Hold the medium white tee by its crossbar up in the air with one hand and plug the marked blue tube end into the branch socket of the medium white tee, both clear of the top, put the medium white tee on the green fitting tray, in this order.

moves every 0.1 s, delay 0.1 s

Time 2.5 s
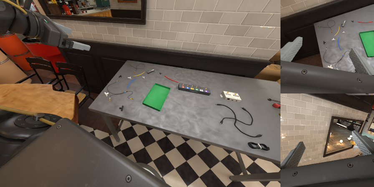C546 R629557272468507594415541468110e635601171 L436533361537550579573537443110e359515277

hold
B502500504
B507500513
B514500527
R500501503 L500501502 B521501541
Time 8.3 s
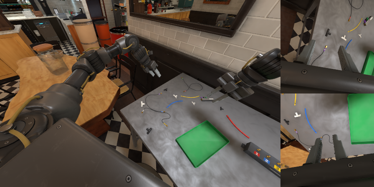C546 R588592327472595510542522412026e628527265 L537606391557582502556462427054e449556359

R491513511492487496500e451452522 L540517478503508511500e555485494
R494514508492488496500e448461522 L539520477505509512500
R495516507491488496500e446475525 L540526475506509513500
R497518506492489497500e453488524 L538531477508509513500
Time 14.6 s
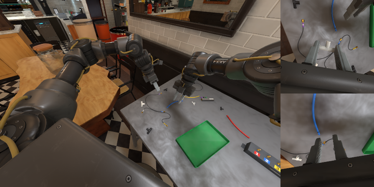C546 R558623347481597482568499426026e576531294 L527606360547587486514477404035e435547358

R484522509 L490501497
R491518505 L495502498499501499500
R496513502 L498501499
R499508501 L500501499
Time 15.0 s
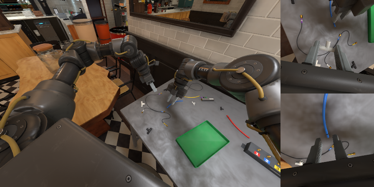C546 R553630350481597482568500426026e571538296 L525607359549586484512475404035e431548358

R500503500
hold
hold
R500500500500500500495
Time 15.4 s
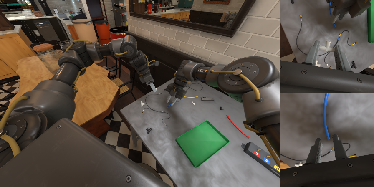C546 R553631350481597482568500426026e571539297 L524607359549586484512475404035e430548358

R500502500
R501504500
R501506500
R501506500
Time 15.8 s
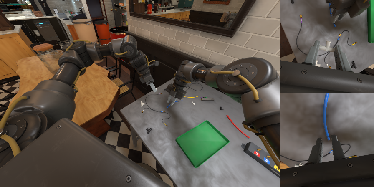C546 R553632350481597482568500426021e571540297 L524607359549586484512475404035e430548358

R501506500
R501505500
R501506500
R500506500
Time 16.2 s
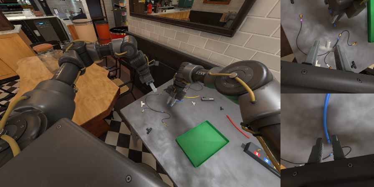C546 R553635350481597482568500426021e571542297 L524607359549586484512475404035e430548358

R500506500
R500506500
R500506500
R500504499
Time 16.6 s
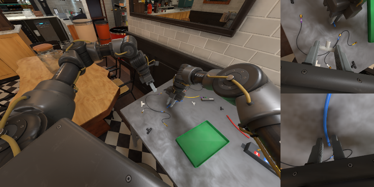C546 R553637350481597482568500426021e570544297 L524607359549586484512475404035e430548358

R500503499
R500503500
R500503500
R500500500
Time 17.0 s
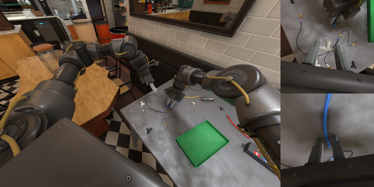C546 R553638350481597482568500426021e570545297 L524607359549586484512475404035e430548358

hold
hold
hold
hold
hold
